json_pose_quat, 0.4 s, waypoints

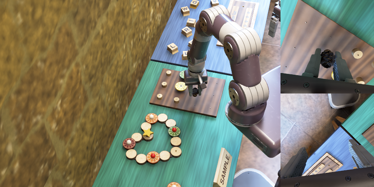R 313 -272 278, 0 0 -100, 0 100 0, 94. L 392 123 68, -1 0 -100, 53 85 -1, 30. Base. Camera -465 890 1376, 57 -33 -75, -56 -83 -7
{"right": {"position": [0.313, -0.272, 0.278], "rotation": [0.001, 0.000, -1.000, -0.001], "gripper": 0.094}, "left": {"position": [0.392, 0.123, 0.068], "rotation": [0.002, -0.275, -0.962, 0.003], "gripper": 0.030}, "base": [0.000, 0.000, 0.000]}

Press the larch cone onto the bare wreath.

{"right": {"position": [0.313, -0.271, 0.278], "rotation": [0.000, 0.000, -1.000, 0.000]}, "left": {"position": [0.295, 0.256, 0.074], "rotation": [0.005, -0.274, -0.962, 0.001], "gripper": 0.000}}
